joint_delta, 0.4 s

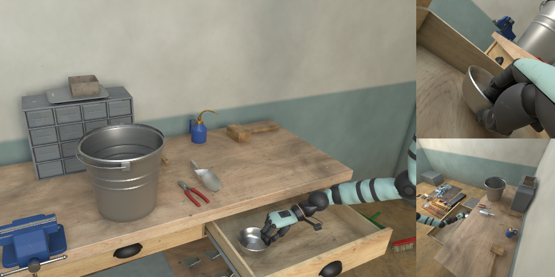R joints -25 -5 71 -47 -13 -22, 238 352 761, 10 40 -91, 14 90 41, 0, tips 16 42 123, 21 55 124, 5 53 124, -12 43 55, -28 40 50. Torso joints 393. Base. Camera -517 1007 1646, 80 -41 -44, -44 -90 4

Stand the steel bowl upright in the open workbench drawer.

R496506471512518482500t500499500i500501500m500501500r500500500l500500500
